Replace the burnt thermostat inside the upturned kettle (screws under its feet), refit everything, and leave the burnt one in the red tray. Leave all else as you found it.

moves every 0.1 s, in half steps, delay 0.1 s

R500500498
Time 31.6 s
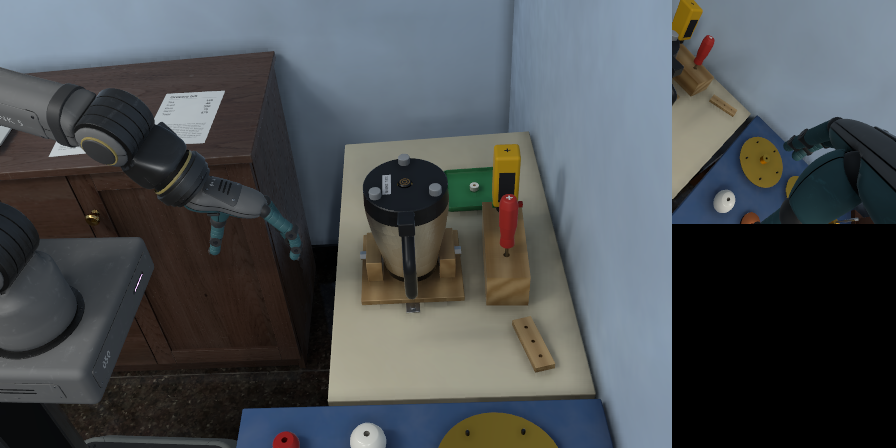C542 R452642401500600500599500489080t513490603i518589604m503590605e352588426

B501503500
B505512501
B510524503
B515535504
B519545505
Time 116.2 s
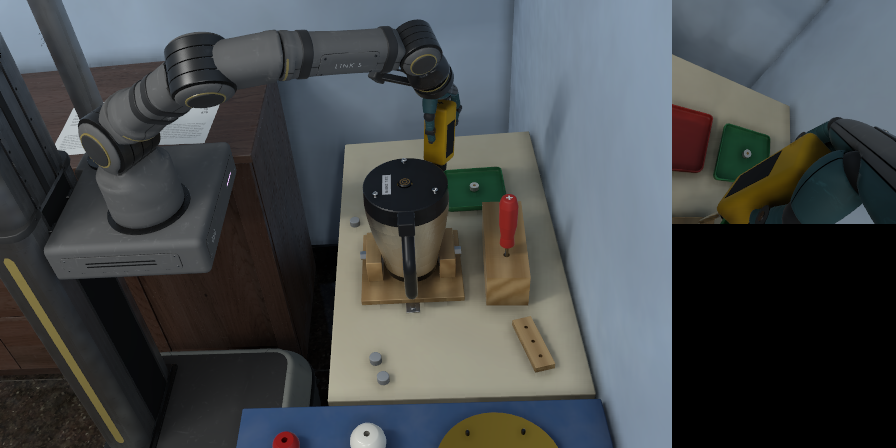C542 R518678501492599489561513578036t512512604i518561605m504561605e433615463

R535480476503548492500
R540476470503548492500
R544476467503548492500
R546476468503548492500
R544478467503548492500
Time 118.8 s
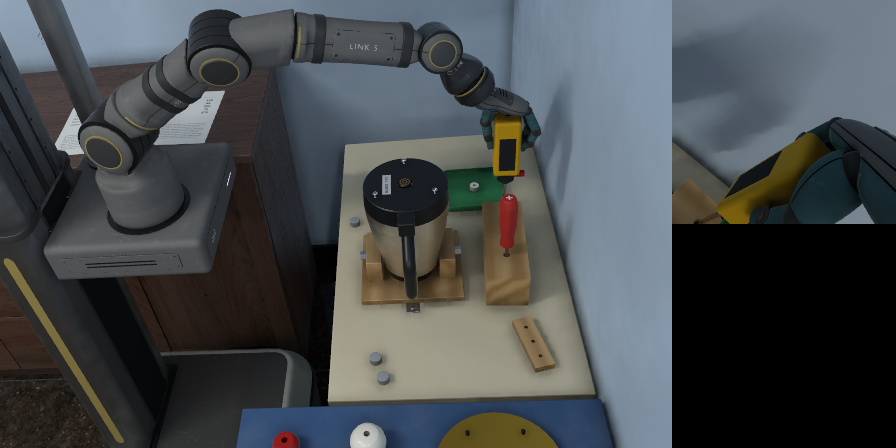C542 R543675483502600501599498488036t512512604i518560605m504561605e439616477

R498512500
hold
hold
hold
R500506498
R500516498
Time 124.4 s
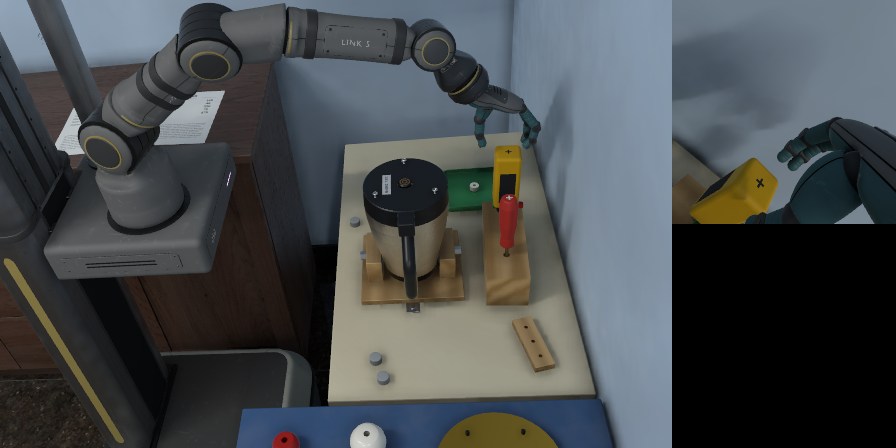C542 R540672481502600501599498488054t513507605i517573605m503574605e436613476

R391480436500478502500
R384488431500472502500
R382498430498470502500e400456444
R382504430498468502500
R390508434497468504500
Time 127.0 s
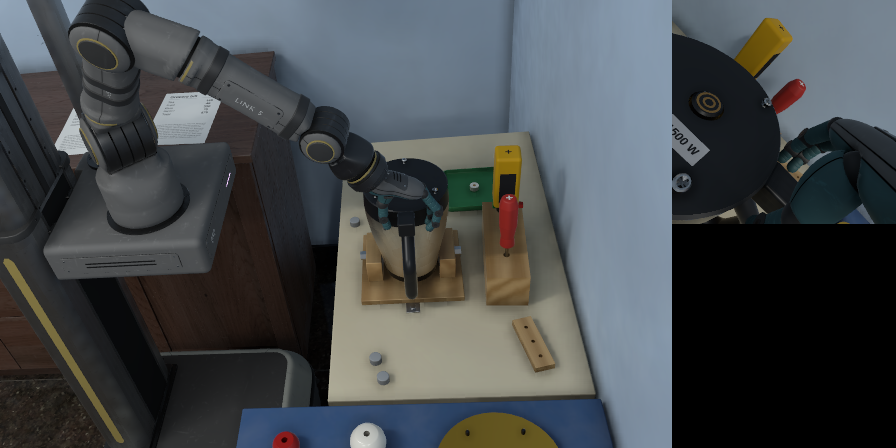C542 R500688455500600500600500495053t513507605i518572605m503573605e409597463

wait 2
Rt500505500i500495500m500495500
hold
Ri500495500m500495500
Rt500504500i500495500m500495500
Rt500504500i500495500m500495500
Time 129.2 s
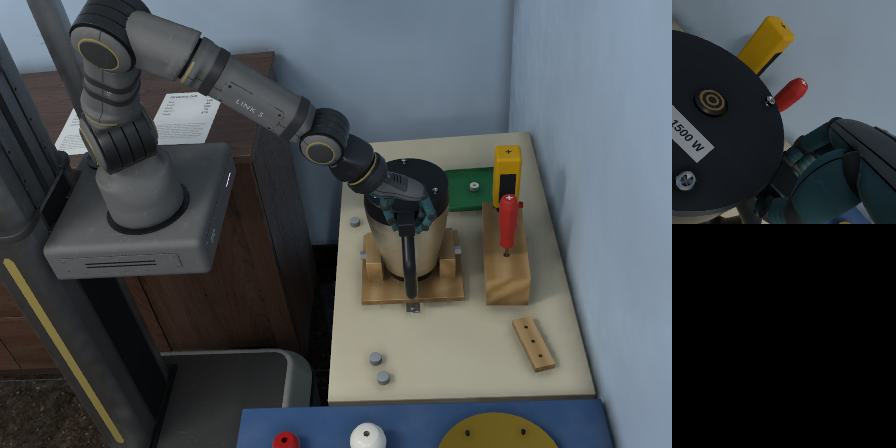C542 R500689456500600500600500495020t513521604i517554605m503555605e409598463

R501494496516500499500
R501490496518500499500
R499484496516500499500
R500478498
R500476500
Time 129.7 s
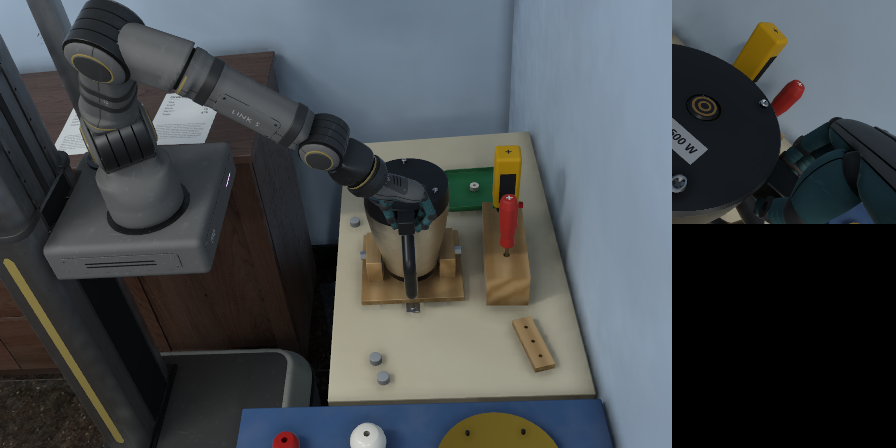C542 R500688455500600509600500494020t513521604i517554605m504554605e407599458

R502478500
R500484500
hold
hold
hold
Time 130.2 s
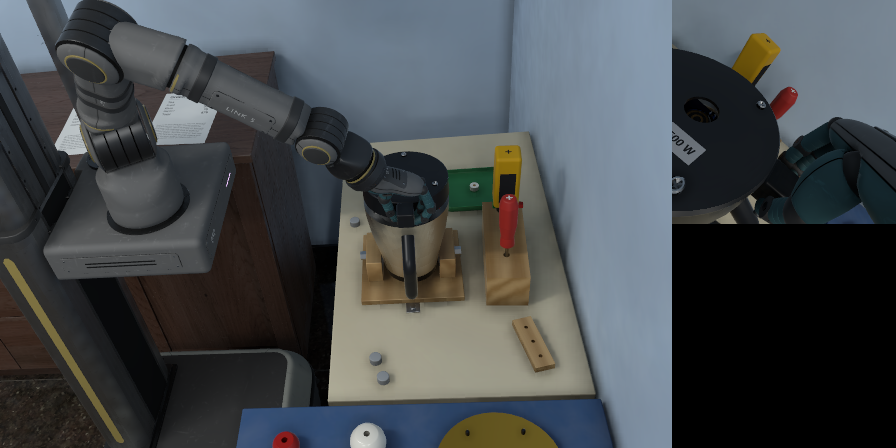C542 R499684455501599511600500494020t513521604i517554605m504554605e405599458

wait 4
R502500500
hold
hold
hold
R500472500
R501448496
R511436473
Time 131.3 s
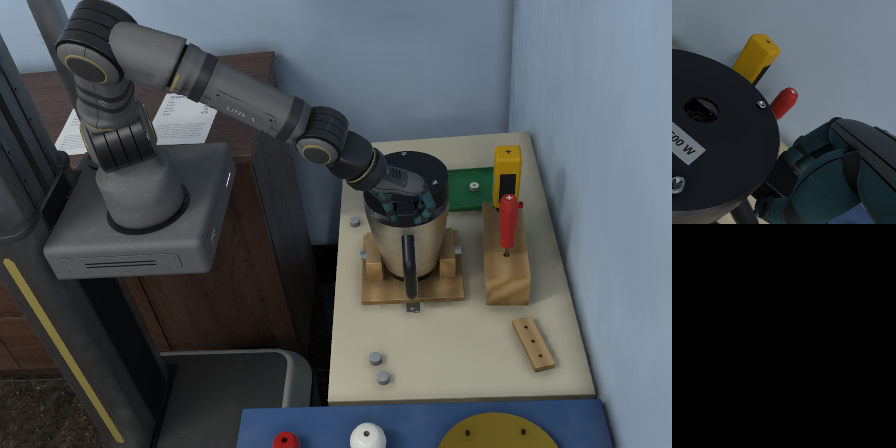C542 R500683456500599511600500494020t513521604i517554605m504554605e405598458

R520446447m500493498
R532468420
R538486401
R542498392
R542506390
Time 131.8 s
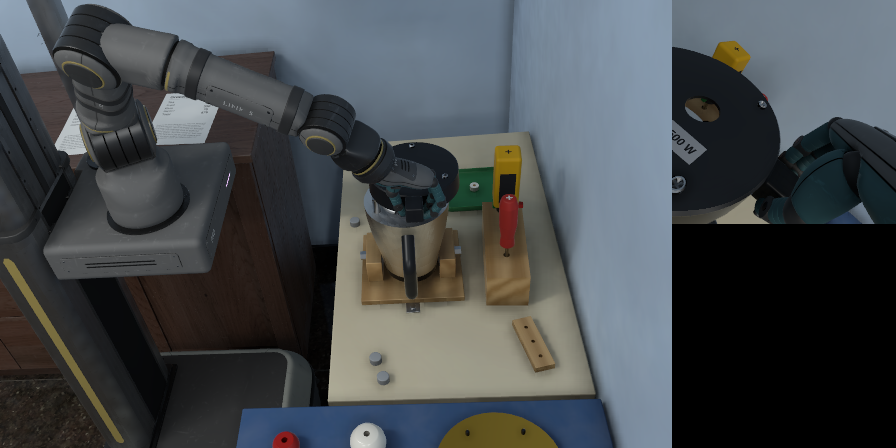C542 R504674445501599511600500494020t513521604i517554605m504554605e406600455

R542512390500500498500
R542518392
R539532395
R537550403
R530572420500500500500
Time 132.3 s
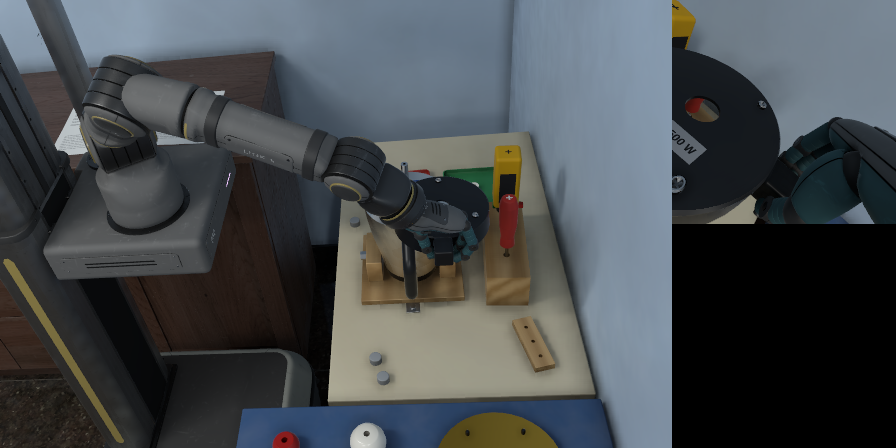C542 R512676423501599512600500494020t513521604i517554605m504554605e414613444

R523590439
R515604460
R508612479
R504616491
R501618496e507566481
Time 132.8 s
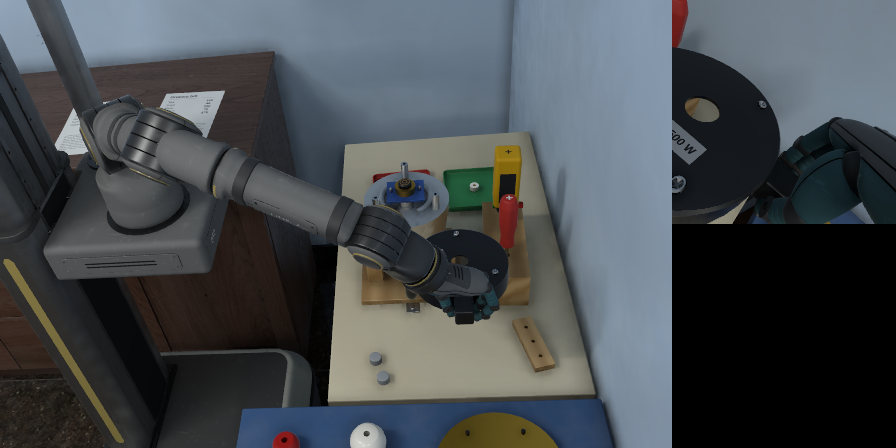C542 R516694411501599512600500495020t513521604i517554605m504554605e421629439

R500618500e509568483
R500614500
R500602500
R500588502
R500572502
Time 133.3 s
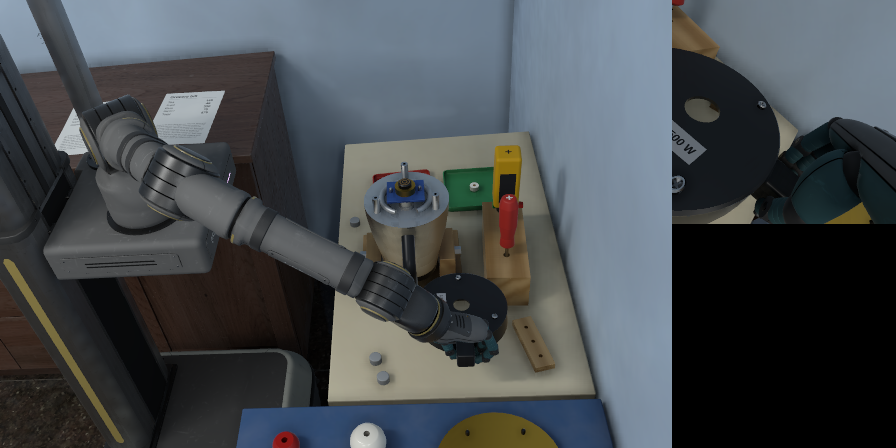C542 R516717411501599512600500494020t513521604i517554605m504554605e424643436

R500558502
R500548500
R500540500
R500526500
hold
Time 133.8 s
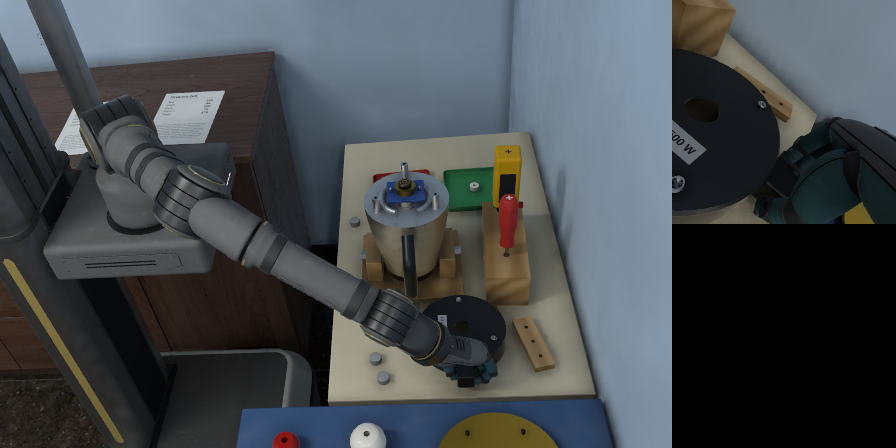C542 R516730411501599512600500494020t513521604i517554605m504554605e426651436

hold
hold
R500500500t501516496i500489497m500495499
Rt500506499i500496499m500498500
Rt500499500i500501500m500501500
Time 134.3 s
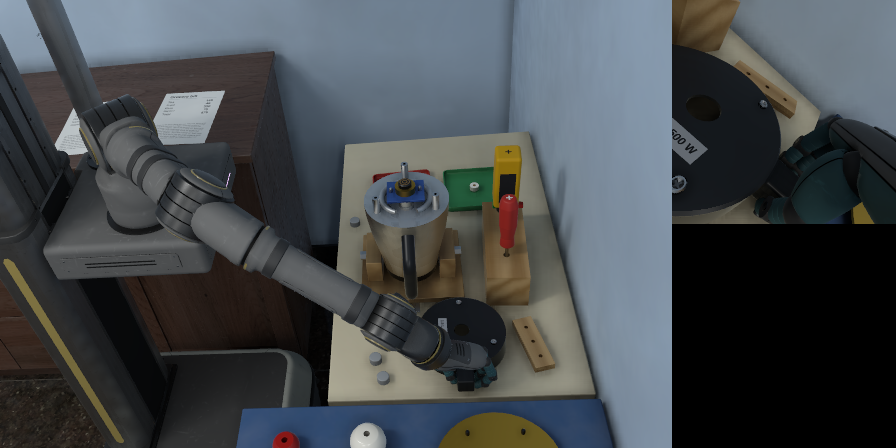C542 R516731411501599512600500494021t513521604i517554606m504554605e426652436

Rt500499500
Rt500499500i500502500m500502500
Rt500498500i500502500m500502500
Rt500495500i500507500m500506500
Rt500491500i500510500m500510500
Rt500494500
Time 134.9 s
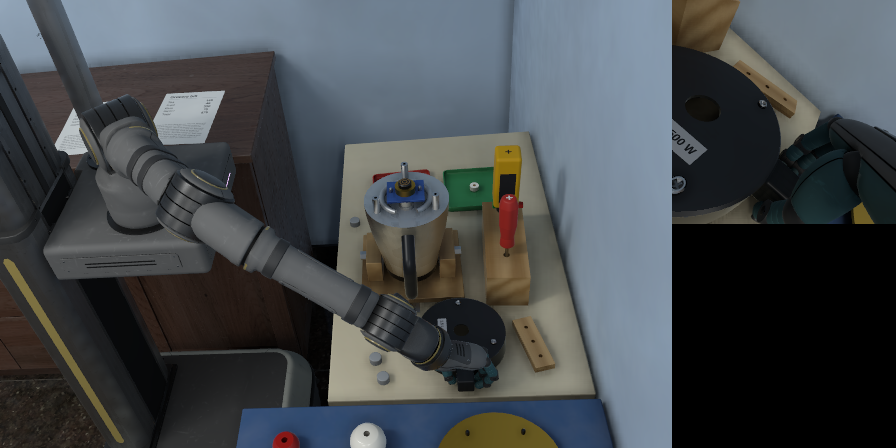C542 R516731411501599512600500494029t513517605i517559606m504558605e426653436

Rt500497500
hold
hold
R500498500t500501500
R500488500
R500474500
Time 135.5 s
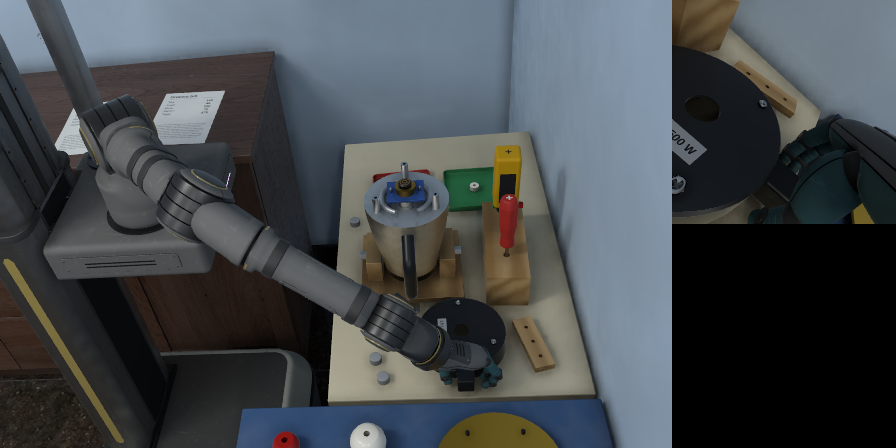C542 R516731411501599512600500494042t513512605i517567606m504567605e426652436

R500460500
R500450500
R500450500
R500454500
R500468500
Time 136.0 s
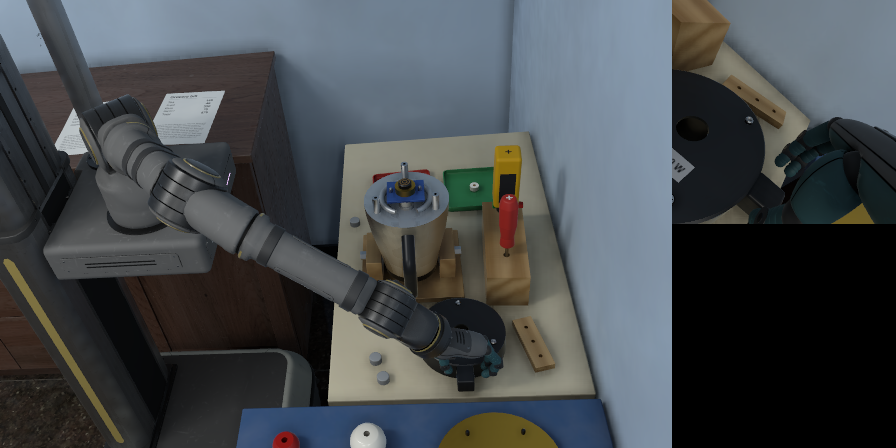C542 R516723411501599512600500494042t513512605i517567606m504567605e425647436

hold
hold
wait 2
Rt500499500i500501500m500499500
Rt500494501i499507501m500491496
Rt500487500i498515500m500478483
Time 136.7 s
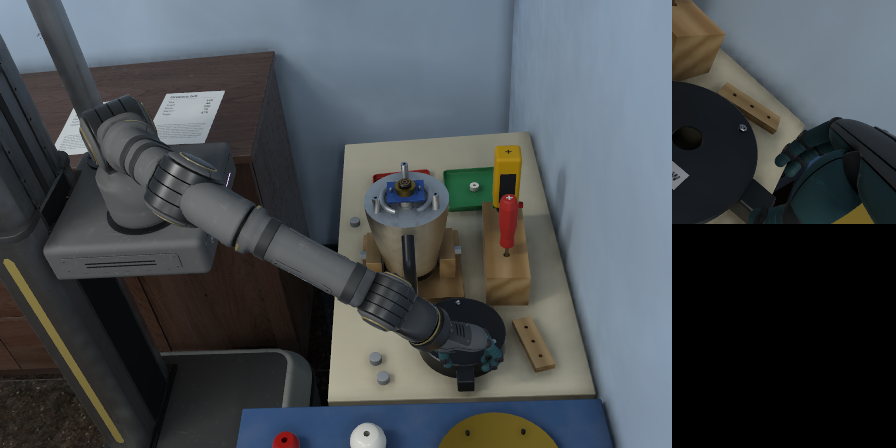C542 R516720411501599512600500494042t513512605i517567606m504566605e424645436

Rt500482499i496518498m501473468
Rt500483498i496514497m502482465
Rm501492476
hold
Rm500499496
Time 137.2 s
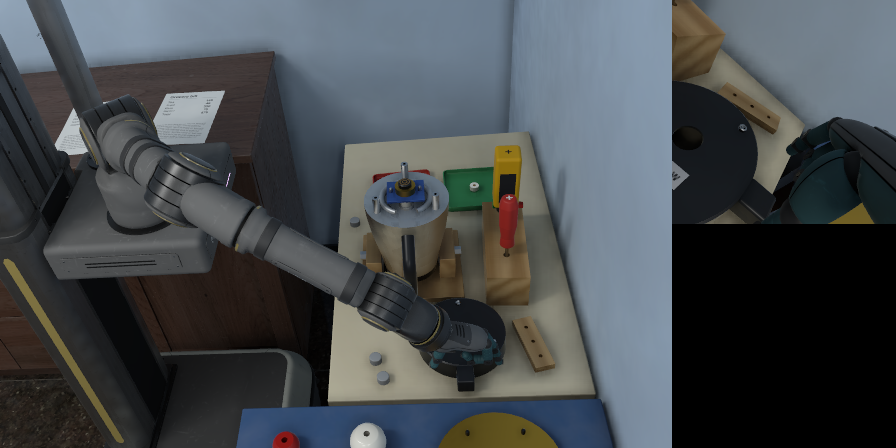C542 R516720411501599512600500494059t513490603i513588604m505537565e424645436

Ri500501500m500500498
hold
hold
hold
R496478522t500509501i500495502
R490458545498500500500t500512497i500490499
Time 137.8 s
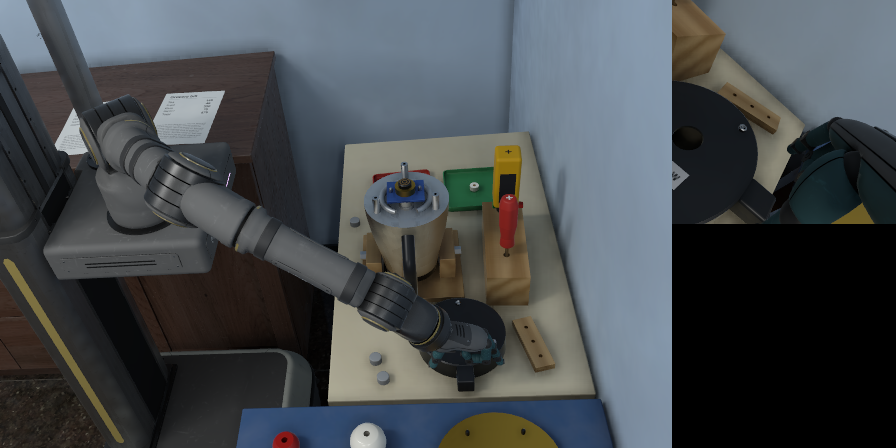C542 R516720411501599512600500494060t513490603i513589604m505537562e424645436

R483432572496500499500t500515491i500489496
R476418591494500501500t500512487i500489489
R472408603494500501500t500510490i500489488
R471404609492500501500t501510494i501490491
R470402611494500501500t501509497i501490496
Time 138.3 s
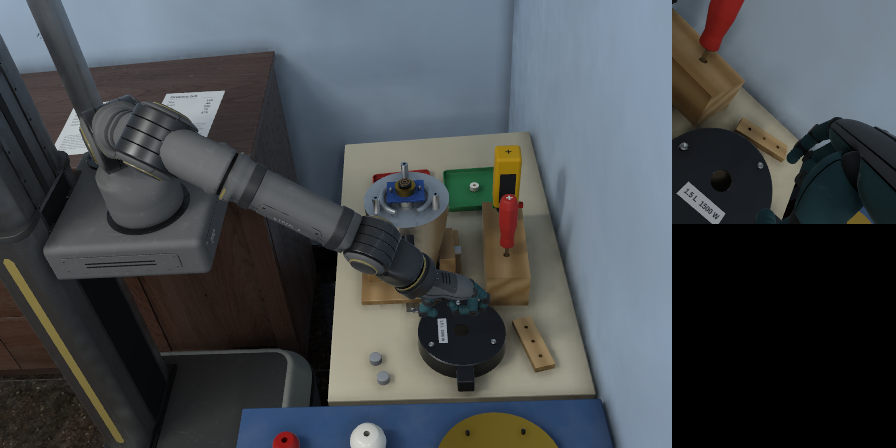C542 R513706426501600508600499494029t513511592i513569593m505537562e420626439

R470402611493500503500t500502499i500497499
R470402611493500503500t500504499i501495499m500500498
R472404613493500503500t500501500i500497500m501500500
R471410617494500501500m500500501
R471422621494500501500t500499500i500499500m500500501
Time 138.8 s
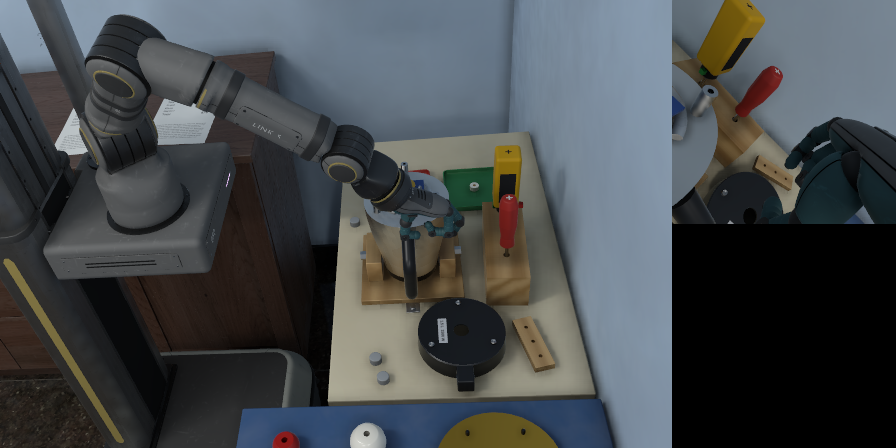C542 R507687448501600503600500494018t514517590i514561591m505537562e414604456

R470442623t500504499i501494498m500500498
R471462619496500501500t500501500i500499500m500500499
R474480601t500505499i500496499m500500499
R480494580t500499501i499503502m500500501
R487500549t500499501
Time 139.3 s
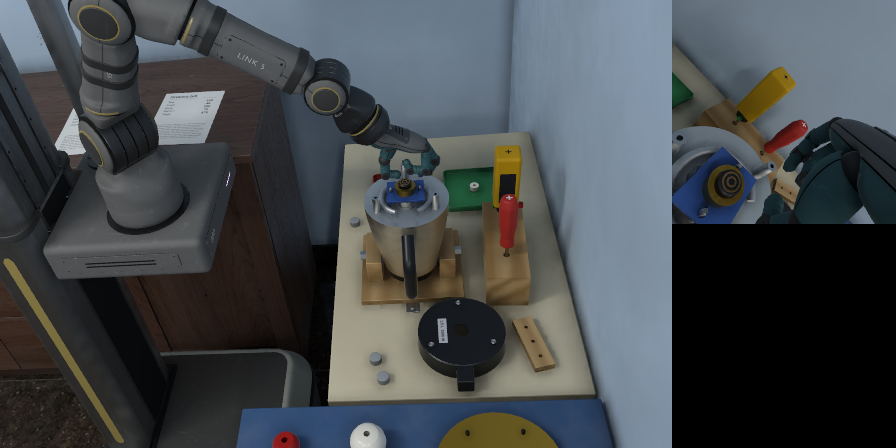C542 R502677471500600500600500494013t514520590i514557590m505537561e407593474

hold
Ri500501500
hold
hold
R500518500
R500532500500498500500
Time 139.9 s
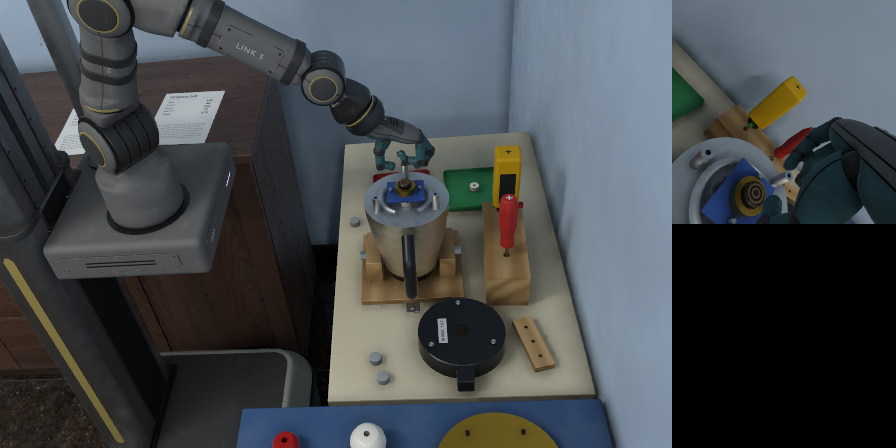C542 R501677476500600500600500494017t514519591i514560592m505537562e406592478

R500540502
R500536500
R500532500
R500526498
R500518500
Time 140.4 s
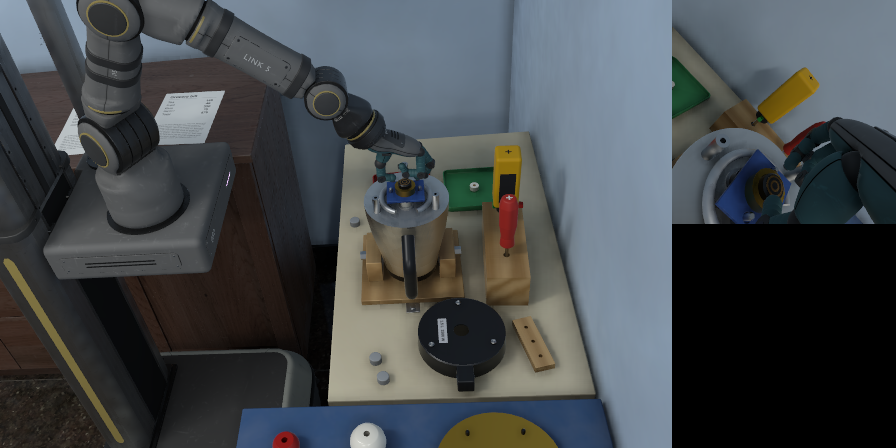C542 R501684476500600500600500495017t514519591i514560592m505537562e409593477

hold
R500504500
hold
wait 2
Rt500503500i500497500
Rt501505500i501495500
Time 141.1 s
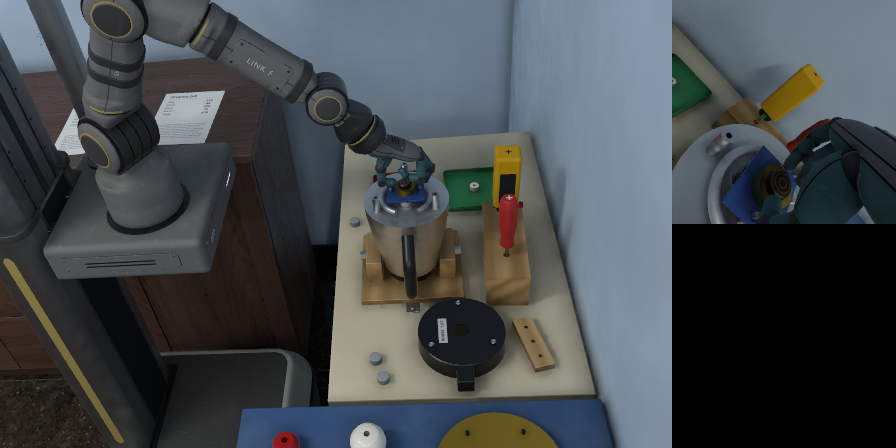C542 R500686476500600500600500495016t514519591i514560592m505537562e410594477

Ri501495500
Ri501495500
Rt500502500i500495500
Rt500499499i500498499
Rt500503498i501496497m500500498
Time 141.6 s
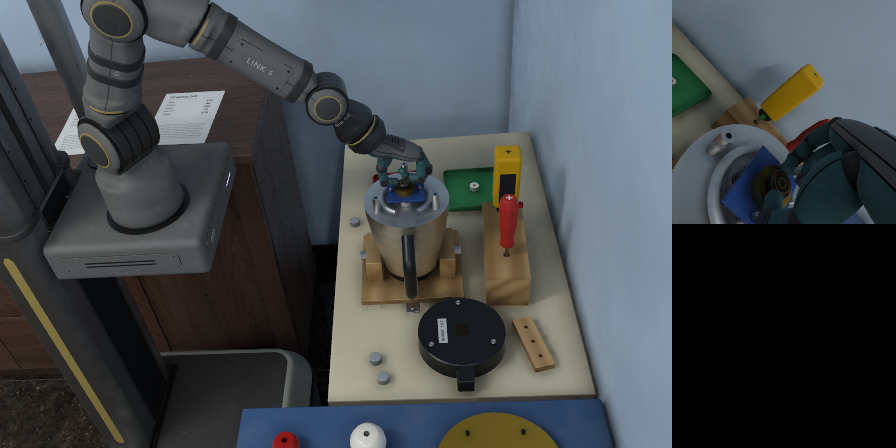C542 R500686476500600500600500495009t514523591i515554592m505537562e410594477

Rt500507497i501493496m500500497
Rt500508497
Rt501509496i502491496m500500497
Rt501506498i501493498
R500496498t501504499i501495499m500500497
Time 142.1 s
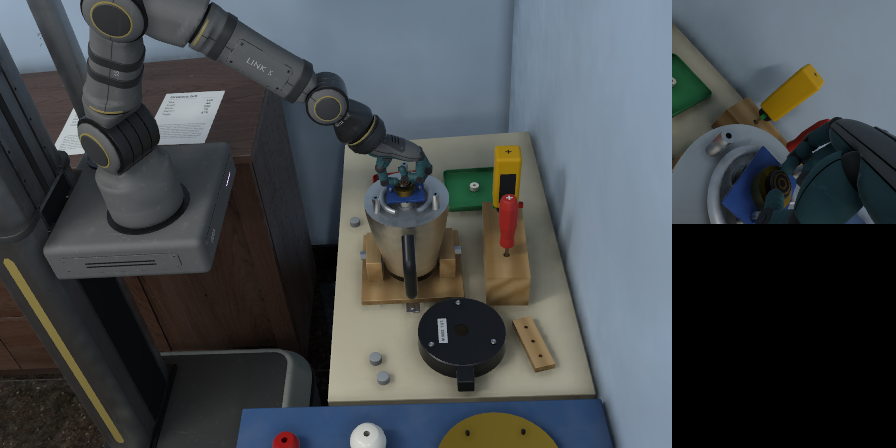C542 R500686476500600500600500495009t514523590i515553591m505537558e410594477

R500492498
R500486498t500504498m500500497
R500480500
R500472500
R500468500
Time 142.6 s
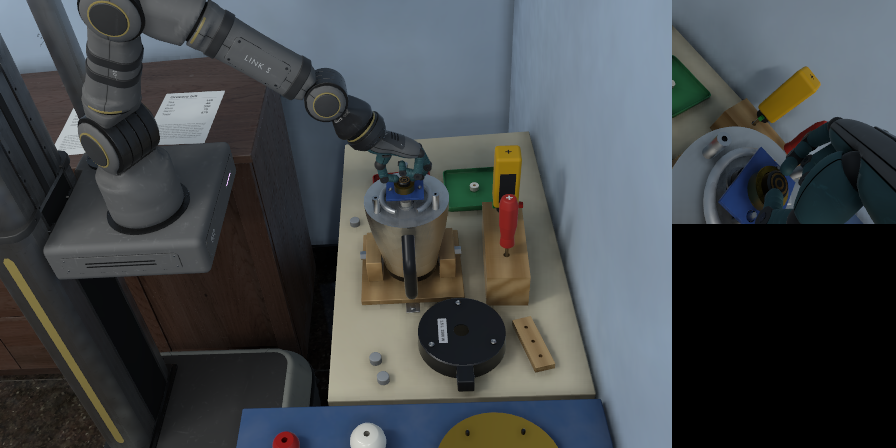C542 R500684476500600500600500495009t515523591i515553592m505537554e409593477

R500462500m500501499
R500462500t500505498i501494497
R502472500t500506497i501493496
R500484498t500507497i501492496
Rt500508496m500500499
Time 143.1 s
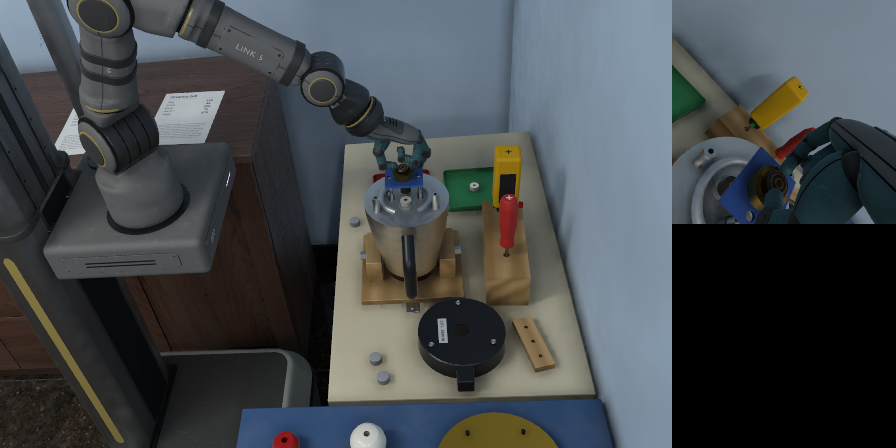C542 R500677476500600500600500495009t515524591i515553592m505538553e406592478

Rt501509496i502491495
hold
hold
R487488479
R473478459
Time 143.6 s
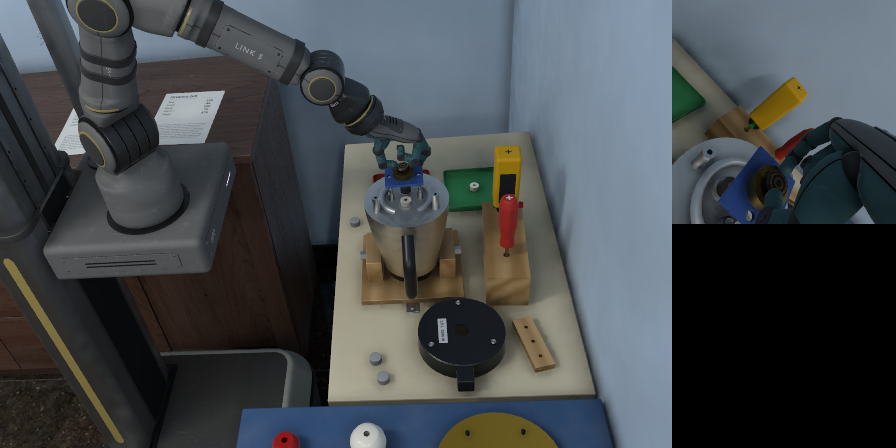C542 R500677476500600500600500495009t515524591i516553592m505538552e406592478

R452472437
R434478425
R423490419
R415506420502498500500
R416526422
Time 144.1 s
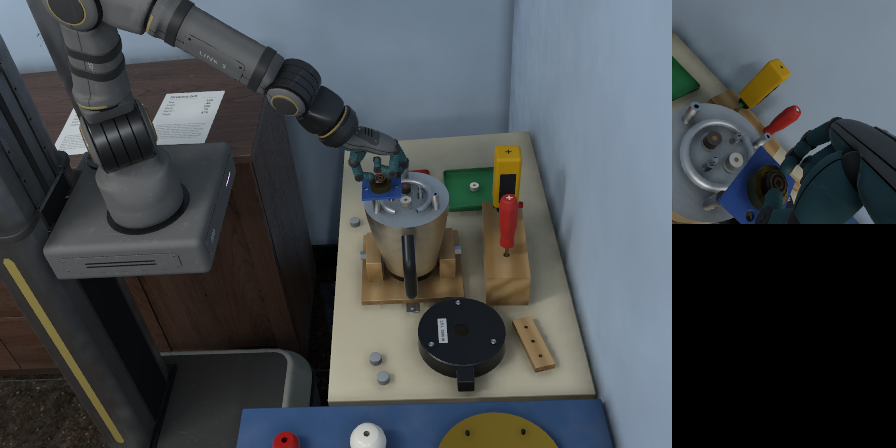C542 R489673463500600500600500495009t515524591i516553592m505538552e398589480

R423546428
R440570435500498500500e493506450
R458588440e496518408
R478600451e504532377
R495608460
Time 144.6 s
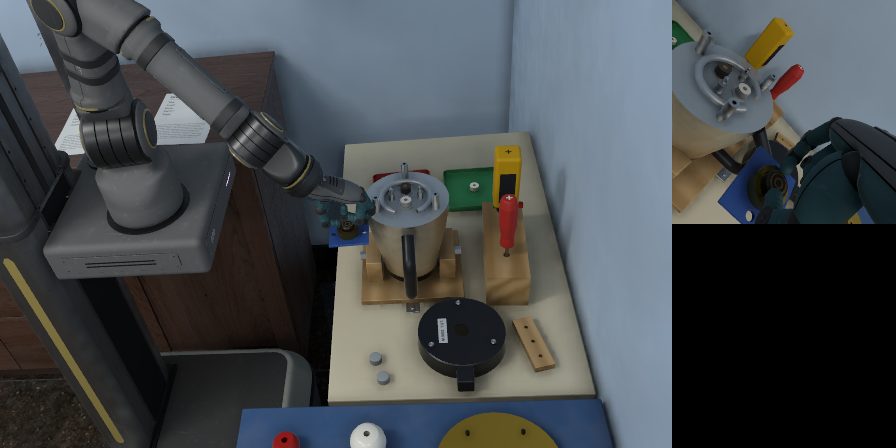C542 R476685450500600500600500496009t515524591i516553592m505538552e394589477

R507614471
R513618474
R516618476
R516616476
R516612478
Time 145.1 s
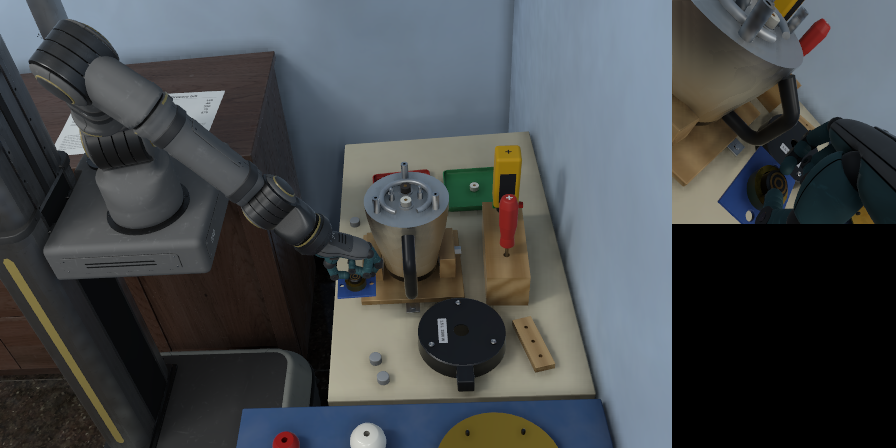C542 R477708444500600501600500496009t515524591i516553592m505538552e398601451

R514604480
R513588486
R508572489
R505556495
R502544498
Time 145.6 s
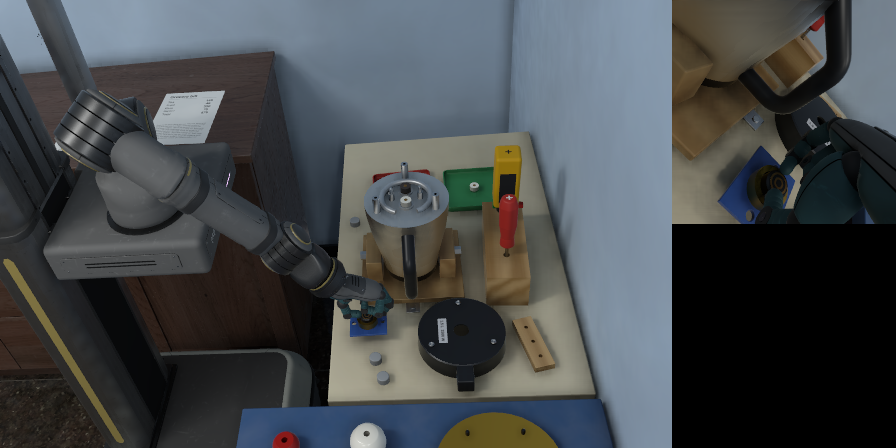C542 R480727440500600500600500496009t515524591i516553592m505538552e404618436

R500528500
R500514500
hold
hold
hold
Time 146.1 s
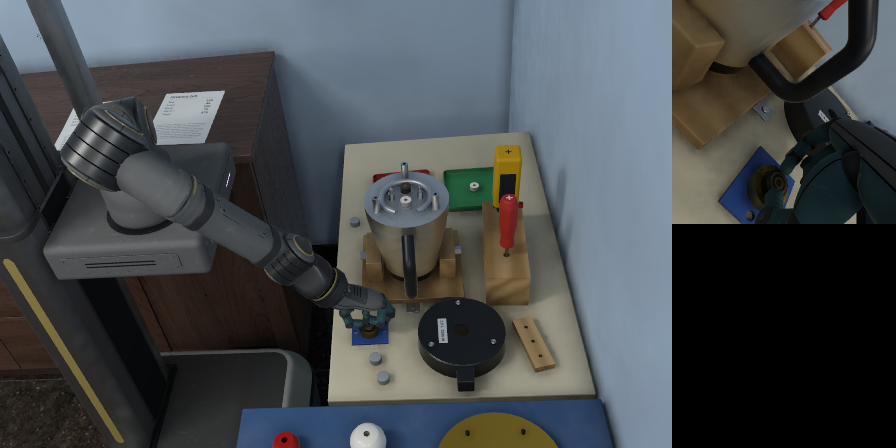C542 R480731440500600500600500496009t515524591i516553592m505538552e405623433

Rt500505498i500495498
Rt500500501i500499500
Rt500499500i500501500
Rt500498500i500502500
Rt500497500i500503500
Rt500496500i500504500
Ri499505500m500499504
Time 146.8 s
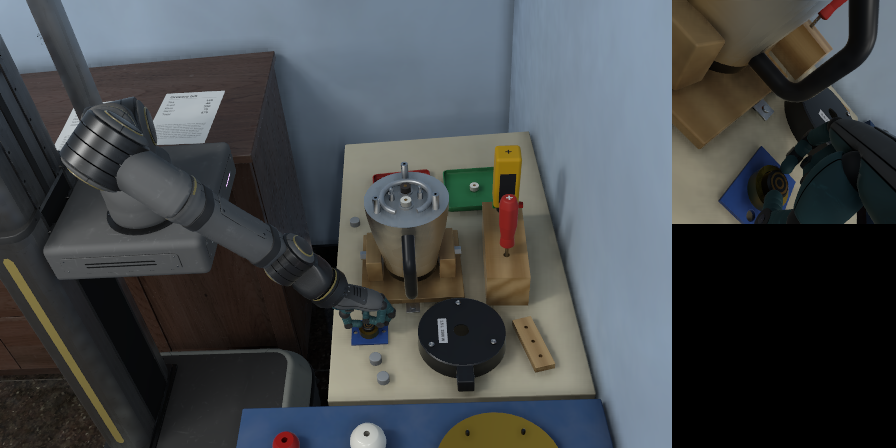C542 R480731440500600500600500496012t515522591i516555592m505538552e405623433

Rm500500505
Rt499500500m500500506
Rm500500505
R502496500i499500499m500500504
R502490500m500500503
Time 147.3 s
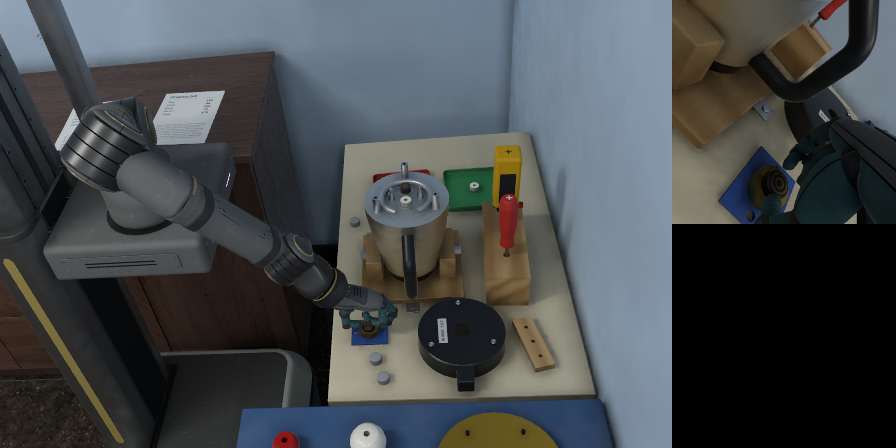C542 R480731440500600500600500496016t514519591i515560592m505537559e405623433

R502480500
R500474500
R500458500
R500440500
R500412500
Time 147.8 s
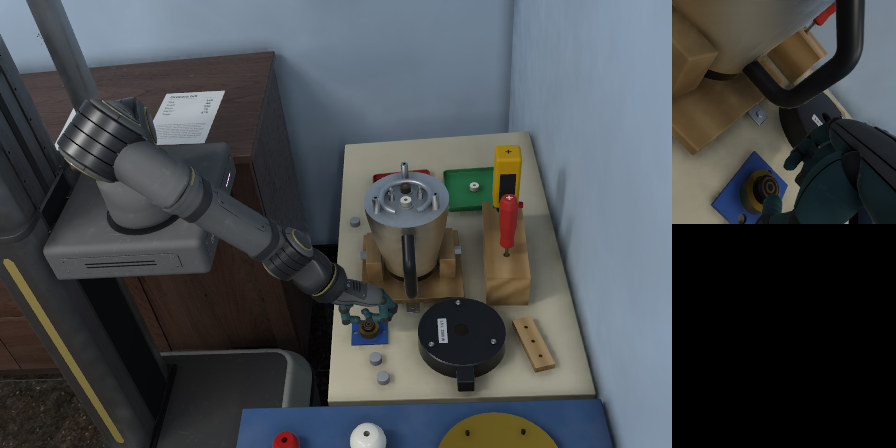C542 R480728440500600500600500496016t514519591i514559591m505537562e404620435

R500388500
R504370503
R506360511
R515360529500498500500e490410628
R524368549500494500500e493426629
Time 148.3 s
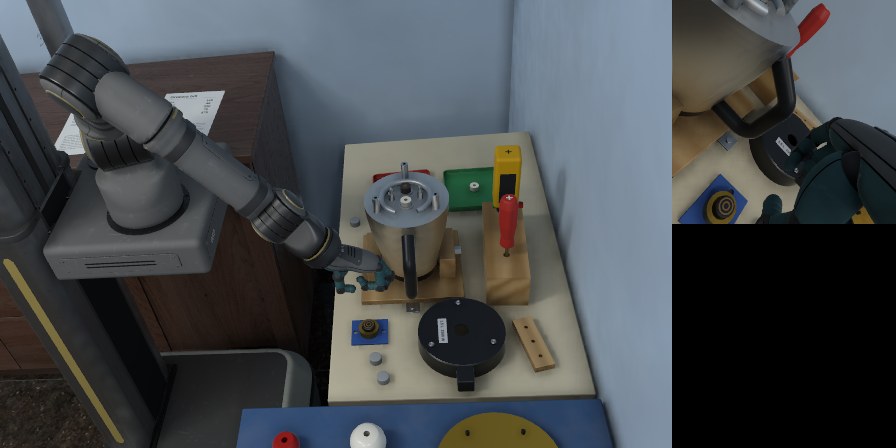C542 R480706440500600500600500496016t514519591i514560591m505537562e401603450

R538382572500490500500e498446617
R549402592500488500500
R556424607500486500500
R560442618500484500500
R562462621500484500500
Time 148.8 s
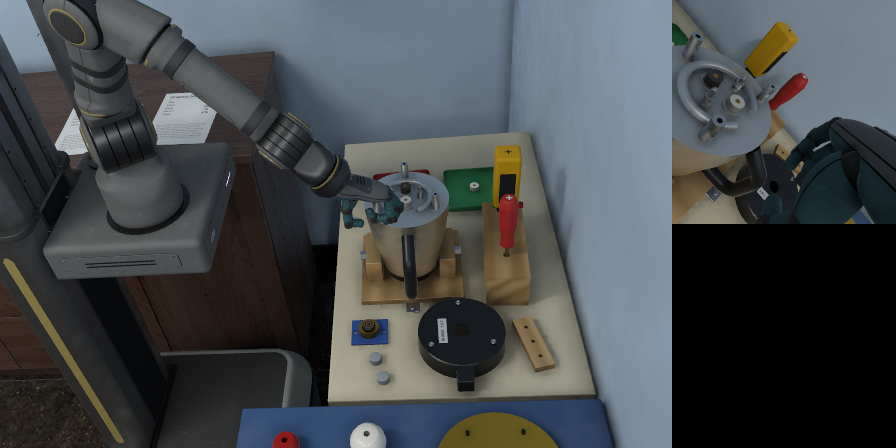C542 R487684454500600500600500502016t514519591i514560591m505537562e401592472

R560484618502488500500
R553502603502492500500
R544514583
R528516558
R517512531
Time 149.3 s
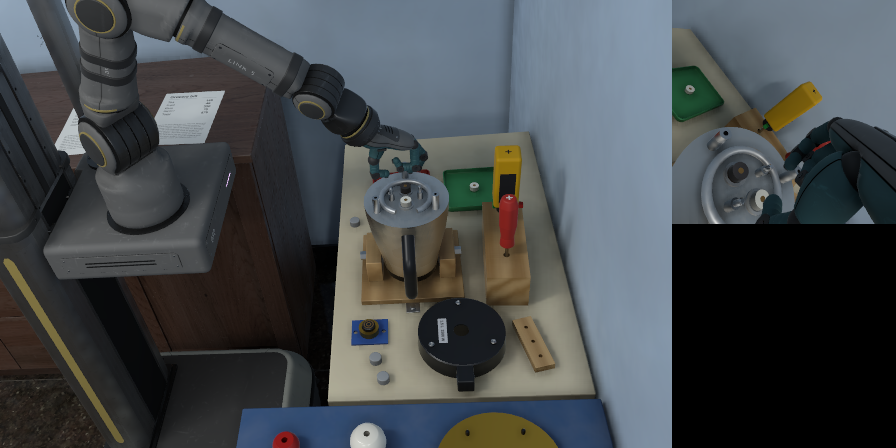C542 R499680478500600500600500510016t514519591i514560591m505537562e408592478

hold
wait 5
R500500498
hold
hold
R500520498
